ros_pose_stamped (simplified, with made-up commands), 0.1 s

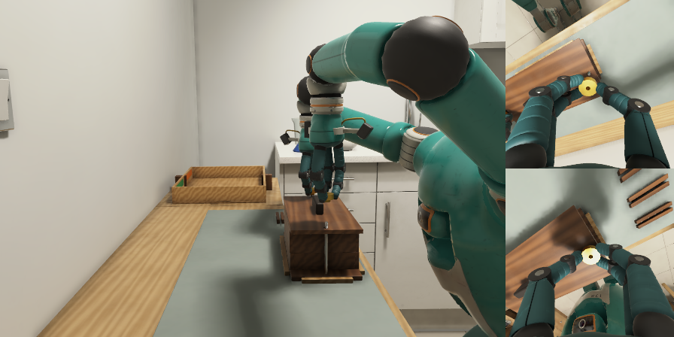R 389 -165 965, 0 0 -100, -48 -88 0, 17, tips 0 -18 145, 12 16 146, -12 16 146. L 390 86 1010, 0 0 -100, 49 87 0, 16, tips 0 17 145, 12 -16 146, -12 -17 147. Base. Camera 512 904 1197, 2 -99 -17, -100 -1 -2
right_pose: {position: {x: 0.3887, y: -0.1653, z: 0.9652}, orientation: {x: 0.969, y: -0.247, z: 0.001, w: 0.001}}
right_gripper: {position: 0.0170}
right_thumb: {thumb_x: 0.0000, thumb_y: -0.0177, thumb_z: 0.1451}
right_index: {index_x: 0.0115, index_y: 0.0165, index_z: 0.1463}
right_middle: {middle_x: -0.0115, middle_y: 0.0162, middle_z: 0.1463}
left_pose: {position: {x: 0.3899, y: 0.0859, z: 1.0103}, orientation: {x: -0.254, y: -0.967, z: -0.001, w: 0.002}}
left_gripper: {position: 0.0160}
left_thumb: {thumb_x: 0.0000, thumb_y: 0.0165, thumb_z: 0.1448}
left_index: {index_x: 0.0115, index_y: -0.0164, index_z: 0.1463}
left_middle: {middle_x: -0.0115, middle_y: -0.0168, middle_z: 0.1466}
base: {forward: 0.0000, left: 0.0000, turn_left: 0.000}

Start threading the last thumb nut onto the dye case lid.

right_pose: {position: {x: 0.3889, y: -0.1656, z: 0.9655}, orientation: {x: 0.969, y: -0.248, z: 0.002, w: 0.001}}
right_gripper: {position: 0.0016}
right_thumb: {thumb_x: 0.0000, thumb_y: -0.0048, thumb_z: 0.1404}
right_index: {index_x: 0.0115, index_y: 0.0056, index_z: 0.1424}
right_middle: {middle_x: -0.0115, middle_y: 0.0053, middle_z: 0.1423}
left_pose: {position: {x: 0.3895, y: 0.0867, z: 0.9893}, orientation: {x: -0.125, y: -0.992, z: -0.001, w: -0.004}}
left_gripper: {position: 0.0013}
left_thumb: {thumb_x: 0.0000, thumb_y: -0.0032, thumb_z: 0.1360}
left_index: {index_x: 0.0115, index_y: -0.0006, index_z: 0.1403}
left_middle: {middle_x: -0.0115, middle_y: 0.0000, middle_z: 0.1396}
